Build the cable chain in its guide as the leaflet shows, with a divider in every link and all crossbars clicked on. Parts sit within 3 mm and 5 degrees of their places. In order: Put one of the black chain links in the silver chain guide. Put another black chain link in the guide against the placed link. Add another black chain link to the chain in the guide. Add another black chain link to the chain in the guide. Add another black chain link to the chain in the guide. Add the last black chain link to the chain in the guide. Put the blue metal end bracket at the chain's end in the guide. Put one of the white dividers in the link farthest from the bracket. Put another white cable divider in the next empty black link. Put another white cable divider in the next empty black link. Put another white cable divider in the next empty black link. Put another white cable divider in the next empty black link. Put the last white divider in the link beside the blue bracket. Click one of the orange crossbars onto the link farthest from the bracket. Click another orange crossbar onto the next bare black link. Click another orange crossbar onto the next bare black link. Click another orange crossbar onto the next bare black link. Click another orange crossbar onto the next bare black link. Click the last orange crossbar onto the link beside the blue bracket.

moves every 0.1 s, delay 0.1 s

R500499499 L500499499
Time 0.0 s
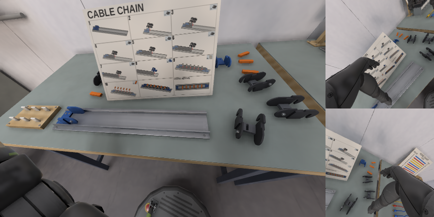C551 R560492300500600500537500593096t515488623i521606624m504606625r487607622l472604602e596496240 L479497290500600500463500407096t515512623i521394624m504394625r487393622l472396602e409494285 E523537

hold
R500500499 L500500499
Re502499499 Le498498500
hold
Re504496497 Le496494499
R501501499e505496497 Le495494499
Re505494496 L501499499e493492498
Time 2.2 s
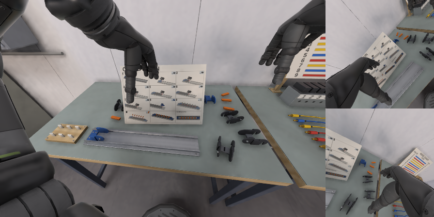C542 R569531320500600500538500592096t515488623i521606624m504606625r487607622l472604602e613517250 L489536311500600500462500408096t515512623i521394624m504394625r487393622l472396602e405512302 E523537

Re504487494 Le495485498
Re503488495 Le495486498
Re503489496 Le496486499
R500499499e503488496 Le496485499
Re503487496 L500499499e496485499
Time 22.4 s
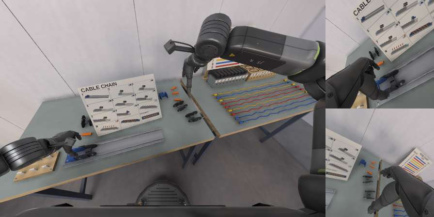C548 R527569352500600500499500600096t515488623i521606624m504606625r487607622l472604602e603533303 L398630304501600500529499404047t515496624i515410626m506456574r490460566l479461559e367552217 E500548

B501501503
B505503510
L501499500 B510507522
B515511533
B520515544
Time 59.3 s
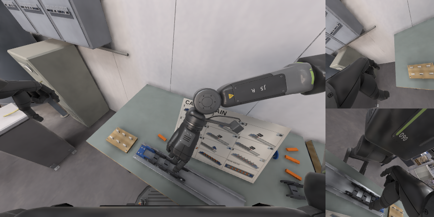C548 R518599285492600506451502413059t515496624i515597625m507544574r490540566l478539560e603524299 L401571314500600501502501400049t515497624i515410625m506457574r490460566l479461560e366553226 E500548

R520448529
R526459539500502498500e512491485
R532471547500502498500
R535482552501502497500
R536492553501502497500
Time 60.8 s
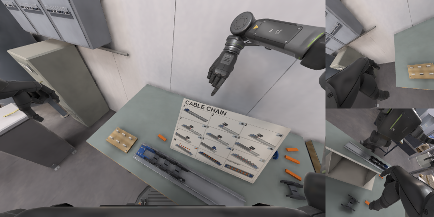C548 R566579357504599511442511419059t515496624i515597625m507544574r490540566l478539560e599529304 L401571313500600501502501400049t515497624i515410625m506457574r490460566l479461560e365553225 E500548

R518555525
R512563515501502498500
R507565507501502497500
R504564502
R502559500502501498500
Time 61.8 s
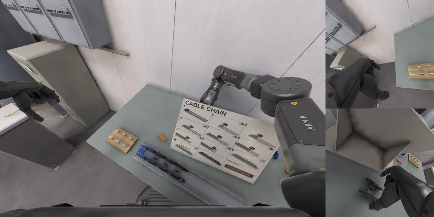C548 R573632367510599513439517422059t515496624i515597625m507544574r490540566l478539560e589557312 L401571313500600500502500400049t515497624i515410625m506457574r490460566l479461560e365553225 E500548

R501510499
R501505499
hold
hold
R501500499
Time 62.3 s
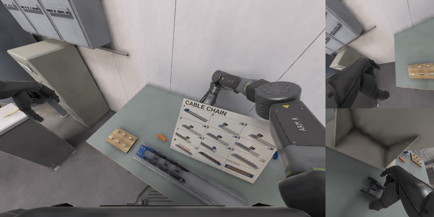C548 R572636367510599513439517422059t515496624i515597625m507544574r490540566l478539560e589559312 L401571313500600500502500400049t515497624i515410625m506457574r490460566l479461560e365553225 E500548

hold
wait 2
R500506499t500505500i500495500
R500513499
R501518499t500505500i500496500
R501517500501500500500t500505500i500496500
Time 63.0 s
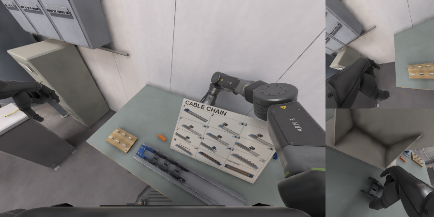C548 R572639367510599513439517422054t515500624i515593626m507544574r490540566l478539560e588561312 L401571313500600500502500400049t515497624i515410625m506457574r490460566l479461560e365553225 E500548

R501515499t500505500i500495500
R501512499t500505500
R501508499t500505500i500496500
R501505499t500505500i500495500
Rt500504500
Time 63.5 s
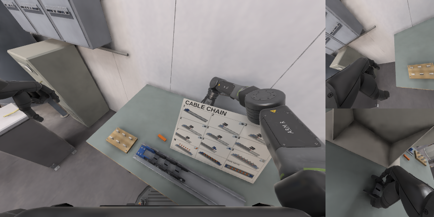C548 R572647367510599514439517422043t515507624i515587625m507544574r490540566l478539560e585566312 L401571313500600500502500400049t515497624i515410625m506457574r490460566l479461560e365553225 E500548

Rt500504500i500495500
Rt500504500i500495500
Rt500499500i500495500
Rt500506500i500494500l501500499
Rt501519498i502482498m500500498r500500497l501500498
Rt502533494i503472494m500500497l501500497
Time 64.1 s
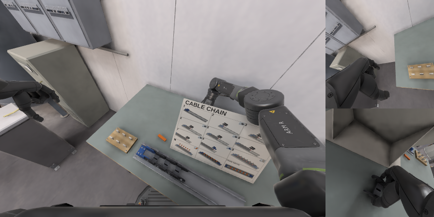C548 R573647367510598514439517422036t515511624i515580626m507544573r490540566l479539559e585567312 L401571313500600500502500400049t515497624i515410625m506457574r490460566l479461560e365553225 E500548

Rt502534493i503469492m500500497r500500497
Rt502535492i503466491m500500497r500500497l501500497
Rm500500497r500500497
R501497499m500500497l500500498
R501493499m500500497r500500497l500500498
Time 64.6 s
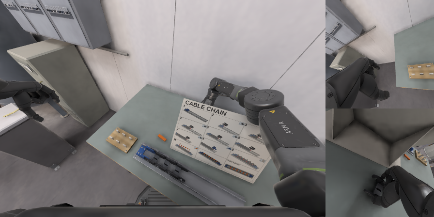C548 R573647367510599514439517422034t515513625i514580625m507544568r490540561l479539555e585566312 L401571313500600500502500400049t515497624i515410625m506457574r490460566l479461560e365553225 E500548

R501487500
R501483500m500500497r500501497l500501498
R500478499500500500500
R500476498
R501474499m500501498r500501499l500501498
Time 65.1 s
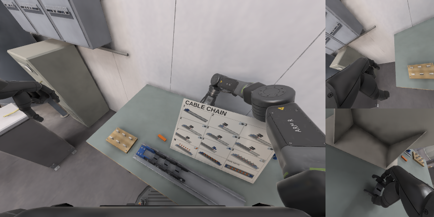C548 R572638367511598514439518423034t515513625i514580625m507544565r490541558l479540553e589560312 L401571313500600500502500400049t515497624i515410625m506457574r490460566l479461560e365553225 E500548

R501475499
R501480499
R501487499r500501499l500501500
hold
hold
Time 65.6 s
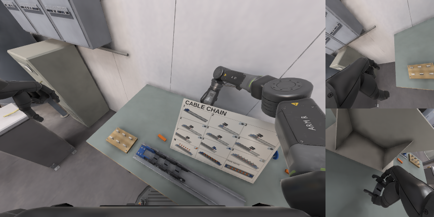C548 R573630367511598514439517423035t515513625i514580625m507545563r490542557l478542551e591555311 L401571313500600500502500400049t515497624i515410625m506457574r490460566l479461560e365553225 E500548

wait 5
Rt501534492r499501499
hold
hold
R501491500500497500500
R502481501500494500500
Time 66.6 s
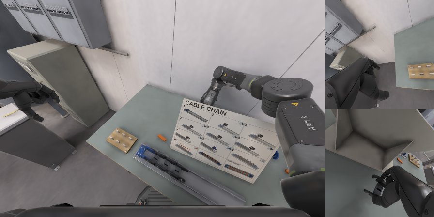C548 R573630367511599514439517422035t514513624i514580625m507545563r489543556l478542551e591555311 L401571313500600500502500400049t515497624i515410625m506457574r490460566l479461560e365553225 E500548

R502470503500490500500
R503464503500486500500
R504455505500481500500
R505450506500477500500
R503448505500474500500
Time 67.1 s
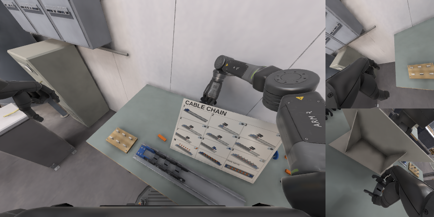C548 R574612370507598516460517410035t514513624i514580625m507545563r489543556l478542551e587546313 L401571313500600500502500400049t515497624i515410625m506457574r490460566l479461560e365553225 E500548

R502449503500472500500
R499452500500471500500
R497454498500471499500e489471498
R492457493500471499500
R487460489500471500500
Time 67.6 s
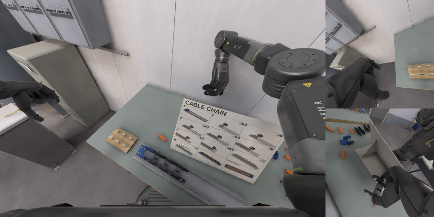C548 R573587371498598517509518402035t514513624i514580625m507545563r489543556l478542551e581532312 L401571313500600500502500400049t515497624i515410625m506457574r490460566l479461560e366553225 E500548

R482466484499470500500e503469488
R478472480499470500500
R475479476500470500500
R474485474500470500500
R472490474500469500500e503477487
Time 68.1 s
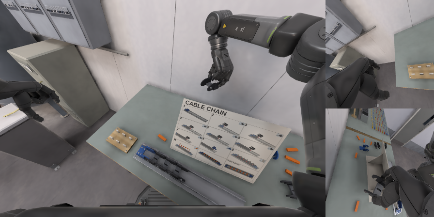C548 R561573361490599514559517421035t514513624i514580625m507545563r489543556l478542551e585518306 L401571313500600500502500400049t515497624i515410625m506457574r490460566l479461560e366553225 E500548

R472494474499470500500e498476487
R472498473499470500500e498480489
R472500474499470501500
R472502474500469501500
R473505474500470500500
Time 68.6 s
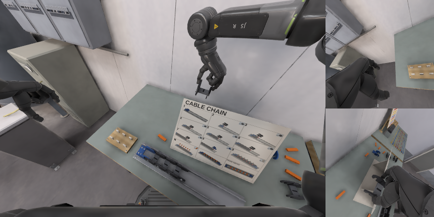C548 R546571348484599506592517464035t514513624i514580625m507545563r489543556l478542551e585509301 L401571313500600500502500400049t515497624i515410625m506457574r490460566l479461560e366553226 E500548

R472508475500470500500
R471511476499470500500
R472513476499470500500
R472517476499469500500e492498502
R473519477500470501500
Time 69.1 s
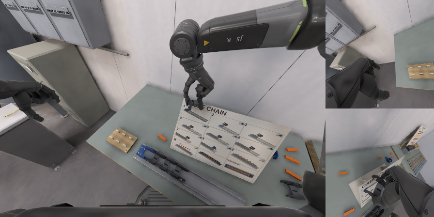C548 R531577334484599497597516517035t514513624i514580625m507545563r489543556l478542551e583508301 L401571313500600500502500400049t515497624i515410625m506457574r490460566l479461560e366553226 E500548

R474522478500470501500
R474525478500470501500
R475528479500471500500
R475530480500471500500
R475532481499472500500e484519515
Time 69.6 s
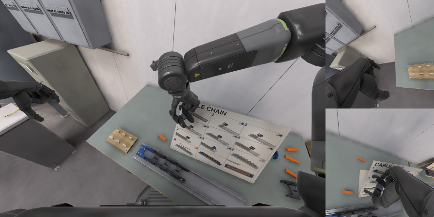C548 R518589324487599490578516561035t514513624i514580625m507545563r489543556l478542551e578511304 L401571314500600500502500400049t515497624i515410625m506457574r490460566l479461560e366553226 E500548

R474535481500472500500
R475537481500474501500
R477538481500476501500
R481536483500479501500
R486532488500484500500
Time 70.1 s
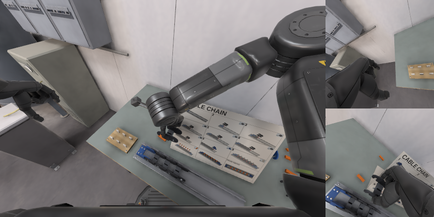C548 R504609313494599485537516591035t514513624i514580625m507545563r489543556l478542551e565523313 L401571313500600500502500400049t515497624i515410625m506457574r490460566l479461560e366553226 E500548

R490527492500488500500
R495520495500492501500t501534492
R499513497500495501500
hold
R501501500
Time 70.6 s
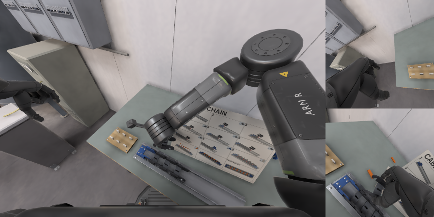C548 R500621309497599484521517596035t513513624i514580625m507545563r489543556l478542551e561529315 L401571313500600500502500400049t515497624i515410625m506457574r490460566l479461560e366553226 E500548

hold
hold
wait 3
R501499501
hold
hold
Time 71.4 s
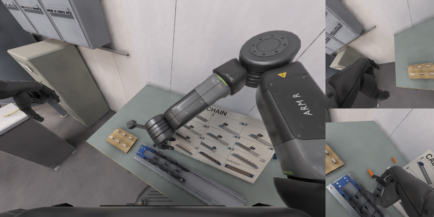C548 R500621310497599484521517596035t513513624i514580625m507545563r489543556l478542551e561529315 L401571313500600500502500400049t515497624i515410625m506457574r490460566l479461560e366553226 E500548

hold
B496498496
B486493483
B472487467
B459481453
Rt504534492 B452478446
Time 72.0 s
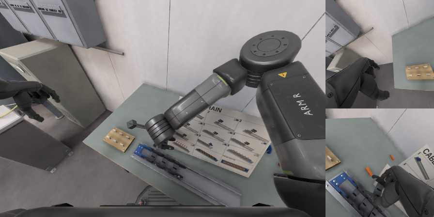C549 R501621308497598483521517596035t513513624i514580625m507545563r489543556l478542551e563529312 L402572313500600500502500400049t515497624i515410625m506457574r490460566l479461560e368553223 E500548

B451478445
B458481452
B470486465
B485494482
hold
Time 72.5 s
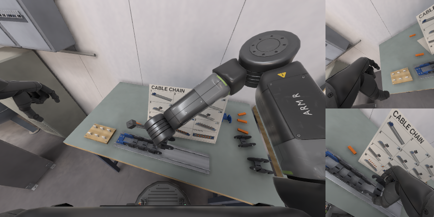C548 R499620311496599484521516596035t514513624i514580625m507545563r489543556l478542551e559530318 L400570314499600501502501400049t515497624i515410625m506457574r490460566l479461560e364553228 E500548

R498501506
hold
hold
hold
hold
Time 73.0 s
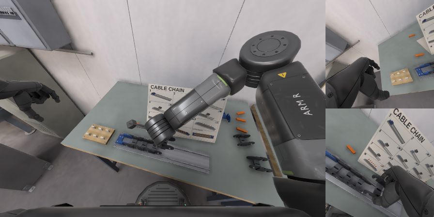C548 R500621309497599483521517596035t514513624i514580625m507545563r489543556l478542551e562529314 L401572313500600500502500400049t515497624i515410625m506457574r490460566l479461560e367553225 E500548

hold
hold
hold
hold
R502505500e500508502
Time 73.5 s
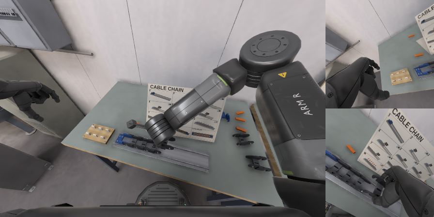C548 R500621310497599484521517596035t514513624i514580625m507545563r489543556l478542551e561529315 L401571313500600500502500400049t515497624i515410625m506457574r490460566l479461560e366553226 E500548

R502511499e500517504
R502517500e502526506
R502520500e503531506
R502519501e502530504
R501514500501500500500e502523503
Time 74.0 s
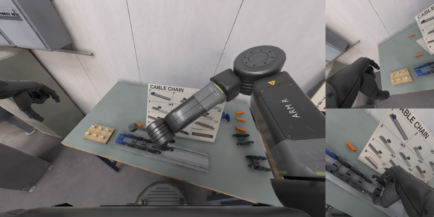C548 R500627310497599483521517596035t514513624i514580625m507545563r489543556l478542551e563539317 L401571314500600501502501400049t515497624i515410625m506457574r490460566l479461560e366553226 E500548

R501508500
R501504499
R501502500
hold
R501500500
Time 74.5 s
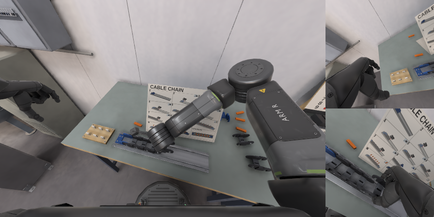C548 R501632310497599484521516596035t514513624i514580625m507545563r489543556l478542551e563545318 L401571314500600501502501400049t515497624i515410625m506457574r490460566l479461560e366553226 E500548

hold
hold
hold
R501503500500501500500
R501508500e501513501
R502511500500501500500e502519501
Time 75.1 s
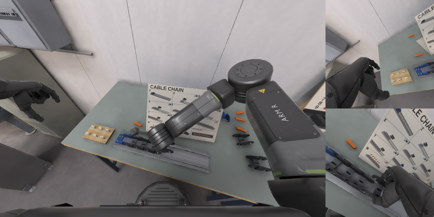C548 R501633310497599484522516596035t514513624i514580625m507545563r489543556l478542551e563546318 L401571314500600500502500400049t515497624i515410625m506457574r490460566l479461560e366553226 E500548

R502511500e503520500
R501511500
R501512500
R501512500e500512500
R501512500e502517499
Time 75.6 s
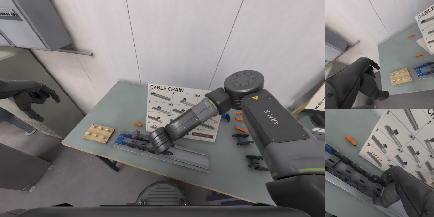C548 R501639310497599484523516596035t514513624i514580625m507545563r489543556l478542551e564554318 L401571314500600501502501400049t515497624i515410625m506457574r490460566l479461560e366553226 E500548

R501512500e503517499
R501510499e501517498
R501509499
R501506500
hold
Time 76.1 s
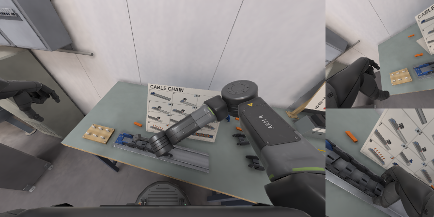C548 R501645310497599484523516596035t514513624i514580625m507545563r489543556l478542551e565562317 L401571313500600500502500400049t515497624i515410625m506457574r490460566l479461560e366553226 E500548

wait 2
Rt502526495i504474495
Rt500509499i501491499
Rt500499500i500501500
Rt500499500
Rt500499500i500502500
Rt500498500i500502500
Rt500495500i500505500m500500502r500499501l500499501
Rt501490500i501510500m500499505r500499502l500500503
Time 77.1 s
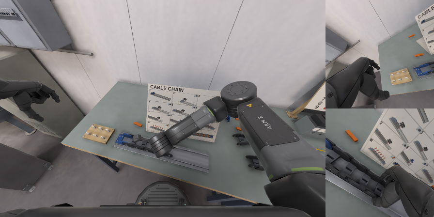C548 R501646310497599484522516596040t514509624i514583625m507545563r489543556l478542551e565563317 L401571313500600500502500400049t515497624i515410625m506457574r490460566l479461560e366553226 E500548

Rt501487500i501514500m500500506r500498506l500499504
Ri501510500m500500506r500499504l501498506
Rt501495500m500500506r501497504
Rr501498503l501500502
Rm500499503r500499503l501500502
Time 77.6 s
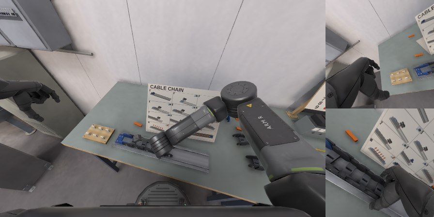C548 R501646310497599484523516596060t515496624i515598625m507544571r490540561l478540557e565563317 L401571314500600500502501400049t515497624i515410625m506457574r490460566l479461560e366553226 E500548

Rr500500502
R501497500
R501490500r500501501l500499501
R502483500r500501501
R510477500
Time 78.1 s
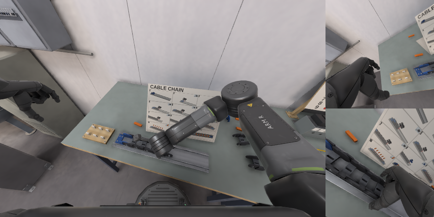C548 R501643310497599484522516596060t515496625i515598625m507543574r490539565l479539559e566560317 L401571313500600500502500400049t515497624i515410625m506457574r490460566l479461560e366553226 E500548

R523475501501499500500r500501501
R541479502501498500500
R556487503501497500500
R564492503502497500500
R565494503502496500500
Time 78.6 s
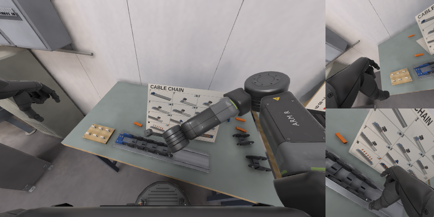C548 R519634312497599486519514597060t515496625i515598625m507543574r490540566l479539560e590551312 L401571313500600500502500400049t515497624i515410625m506457574r490460566l479461560e366553226 E500548

R564495503502496500500
R564495503503496499500e571498449
R563495502503495499500e575514432
R564496503503495499500e569517418
R565496503503495500500e556512411
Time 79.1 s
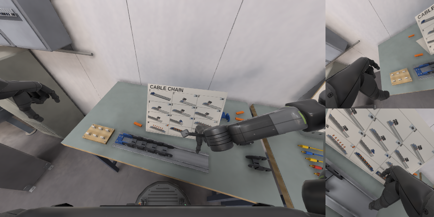C548 R548631314498599490512510599060t515496625i515598625m507543574r490541566l479539560e619550291 L401571313500600501502501400049t515497624i515410625m506457574r490460566l479461560e366553226 E500548

R566496503503495500500e543505409
R566496503503495500500
R565496505503496499500
R564497506503496499500
R564500508503496500500
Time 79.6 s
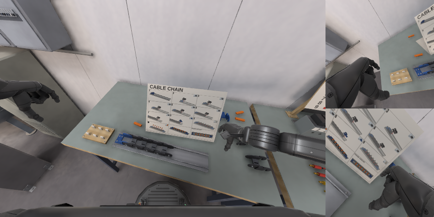C548 R581630316499600495504505600060t515496625i515598625m507543574r490541566l479539560e639554248 L401571314500600501502501400049t515497624i515410625m506457574r490460566l479461560e365553226 E500548

R561502510503496500500
R555505512502496500500
R544509515
R534511517501498499500
R522511515
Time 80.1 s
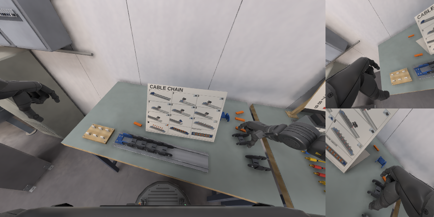C548 R610632322499600499498501600060t515496625i515598625m507543574r490541566l479539560e640555231 L401571314500600501502501400049t515497624i515410625m506457574r490460566l479461560e365553226 E500548

R515510511501499500500
R508508505
R503506502
R500503501
R500501501
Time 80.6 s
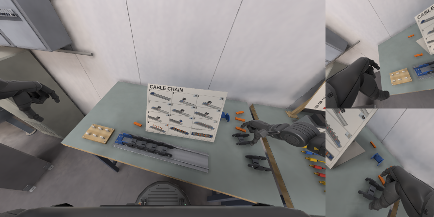C548 R618637326499600500496500600060t515496625i515598625m507543574r490541566l479539560e640554235 L401571314500600501502501400049t515497624i515410625m506457574r490460566l479461560e365553226 E500548

R500500501
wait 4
R499500501
hold
hold
R499500501
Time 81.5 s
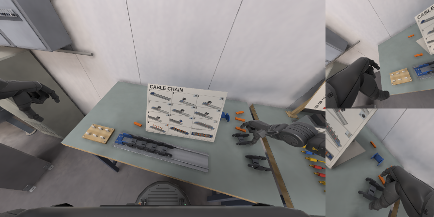C548 R617637327499600500496500600060t515496625i515598625m507543574r490541566l479539560e640554235 L401571314500600501502501400049t515497624i515410625m506457574r490460566l479461560e365553226 E500548

hold
hold
R500507500t500504500i501495500
R501514501500500499500
R501518501t500504500i500495500
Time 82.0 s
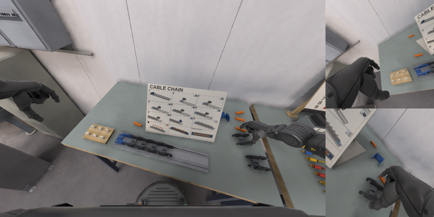C548 R618640327500600500496500600054t515499625i515593625m507543574r490541566l479539560e640555237 L401571314500600501502501400049t515497624i515410625m506457574r490460566l479461560e365553226 E500548

R500518501t500504500i500495500
R500516501t500504500i500495500
R499513500t500504500i500495500
R500508501t500504500i500495500
R500505500t500504500i500495500
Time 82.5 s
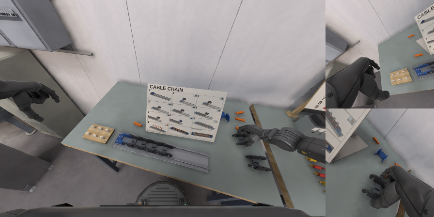C548 R617648327500600500496500600045t515504625i515586625m507543574r490541566l479539560e640555242 L401571314500600501502501400049t515497624i515410625m506457574r490460566l479461560e365553226 E500548

R500502501t500504500i500495500
Rt500504500i500495500
Ri500495500
Rt500503500i500495500
Rt500503500i499500500
Rt500506500i500494500
